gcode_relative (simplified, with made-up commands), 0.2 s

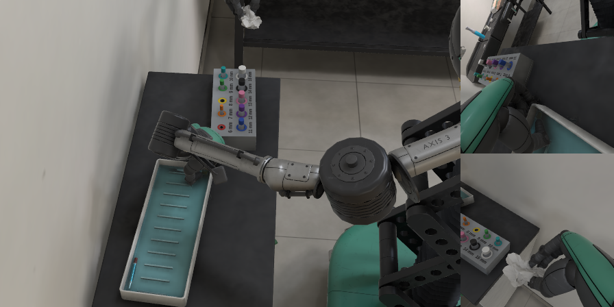R 506 -247 118, -9 36 -93, 96 28 1, 8, tips 11 30 125, 24 53 126, 5 51 128, -10 43 56, -22 42 51. L 542 116 0, 18 -6 -98, 54 84 5, 6, tips 19 -29 107, 19 -56 107, 6 -44 71, -10 -40 63, -21 -39 57. Base. Camera 385 898 960, 9 -65 -75, -99 -13 0

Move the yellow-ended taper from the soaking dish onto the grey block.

T1 G91 G1 X0.0 Y0.0 Z0.0 A0.0 B0.0 C0.0 S0.0
T2 G91 G1 X1.3 Y-0.2 Z1.4 A-4.2 B-4.8 C0.2 S4.5
